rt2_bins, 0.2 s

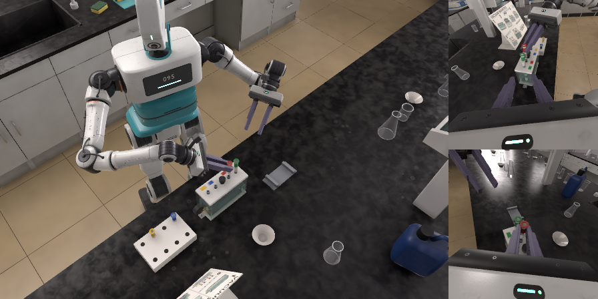R 528 64 210, 23 78 -58, 96 -28 0, 14. L 435 227 243, 49 -66 -57, -81 -59 0, 46. Base. Camera 1233 -341 1357, -54 30 -79, 47 88 1

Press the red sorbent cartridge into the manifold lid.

0 128 127 123 130 129 128 255 128 128 128 128 128 128 164 128 128 128
